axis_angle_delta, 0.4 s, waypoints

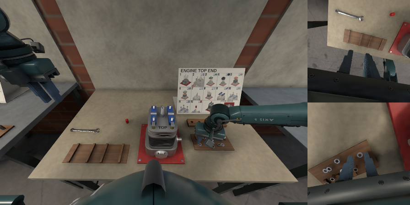R 370 -245 37, 0 -1 -100, 27 96 -1, 26. L 375 331 316, -1 0 -100, 0 -100 0, 29. Base. Head 0 41. Camera 114 0 527, 75 0 -66, 0 -100 0

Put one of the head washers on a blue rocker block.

right position: 0.2 0.2 -2.3; rotation: -0.01 -1.00 -0.09 0.6
left position: 0.0 0.0 0.0
